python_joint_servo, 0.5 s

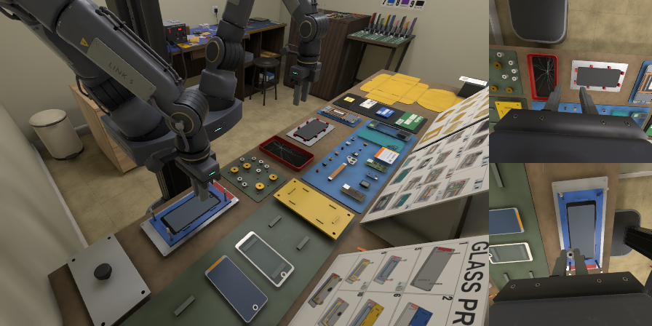R joints 8 32 17 115 -42 45 -51, 408 -180 100, 0 0 -100, -100 -1 0, 14. L joints 1 8 -10 120 -24 50 3, 349 301 172, 0 0 -100, 1 100 0, 35. Torso joints 511. Base. Camera 755 -377 533, -54 54 -65, 70 72 1
right.servo_j([0.143, 0.554, 0.297, 2.008, -0.737, 0.791, -0.891])
right.gripper.move(0.014)
left.servo_j([0.025, 0.144, -0.177, 2.096, -0.414, 0.878, 0.054])
left.gripper.move(0.035)
torso.move(0.511)
base.move(0.000, 0.000, 0.000)

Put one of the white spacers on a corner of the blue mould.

right.servo_j([0.385, 0.494, 0.273, 1.948, -0.700, 0.791, -1.211])
right.gripper.move(0.009)
left.servo_j([0.024, 0.144, -0.177, 2.096, -0.415, 0.878, 0.056])
